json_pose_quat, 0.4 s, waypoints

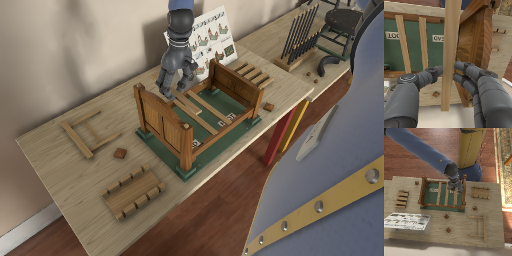R 549 -460 1048, 5 11 -99, 38 92 12, 20, tips 0 -22 176, 15 21 178, -15 21 178. Base. Camera 206 165 1694, 25 -59 -77, -91 -42 2
{"arm": {"position": [0.549, -0.460, 1.048], "rotation": [0.015, 0.197, 0.979, 0.058], "gripper": 0.020, "thumb": [0.000, -0.022, 0.176], "index": [0.015, 0.021, 0.178], "middle": [-0.015, 0.021, 0.178]}, "base": [0.000, 0.000, 0.000]}

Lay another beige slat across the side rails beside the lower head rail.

{"arm": {"position": [0.533, -0.460, 0.933], "rotation": [0.014, 0.193, 0.979, 0.062], "gripper": 0.005, "thumb": [0.000, 0.001, 0.167], "index": [0.015, 0.004, 0.171], "middle": [-0.015, 0.003, 0.171]}}
